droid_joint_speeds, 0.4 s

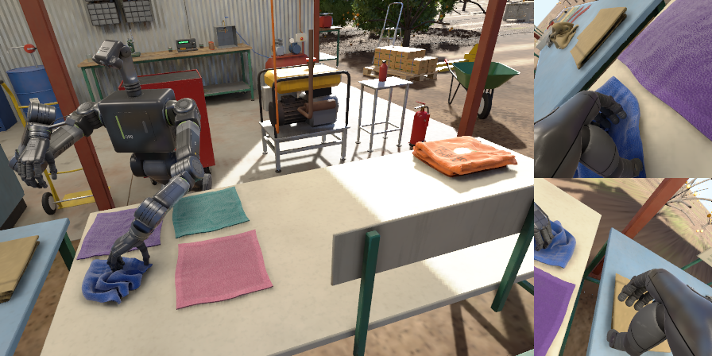R joints 73 24 -38 113 43 -115 47, 498 -114 1042, 3 0 -100, 99 10 3, 44, tips 15 17 124, 21 76 125, 4 76 125, -13 77 122, -27 79 109. L joints 67 14 -21 39 62 -91 -77, 630 188 817, 0 -1 -100, -15 99 -1, 62, tips 15 -8 124, 21 -85 125, 4 -85 125, -13 -85 122, -27 -87 110. Torso joints 240. Base. Camera 1338 739 1516, -87 -13 -48, -11 99 -6

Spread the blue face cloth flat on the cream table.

[0.00, 0.00, 0.00, 0.00, 0.00, 0.00, 0.00, 0.54, 0.000, 0.000, 0.000, 0.000, 0.000, 0.000, 0.000, 0.000, 0.000, 0.000, 0.000, 0.000, 0.000, 0.000, 0.000, -0.01, -0.01, 0.00, 0.02, -0.01, 0.01, 0.01, 0.60, 0.000, -0.010, 0.001, 0.000, 0.013, 0.000, 0.001, 0.012, 0.000, 0.000, 0.013, 0.000, 0.000, 0.013, 0.000, 0.000, 0.000, 0.000, 0.000]
